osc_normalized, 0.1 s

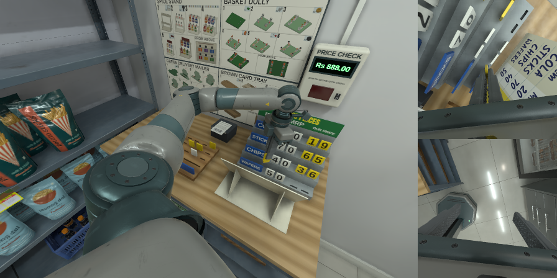R 457 -391 351, 0 0 -100, 0 -100 0, 128. L 565 336 141, 0 0 -100, -38 -92 0, 5. Base. Head 57 41. Camera 100 71 639, 41 64 -65, 84 -54 0

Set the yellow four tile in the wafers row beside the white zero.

[0.000, 0.000, 0.000, 0.000, 0.000, 0.000, -1.00, 0.034, -0.082, 0.001, -0.001, -0.005, -0.113, 1.00, 0.000, 0.000, 0.000, 0.000, 0.000]
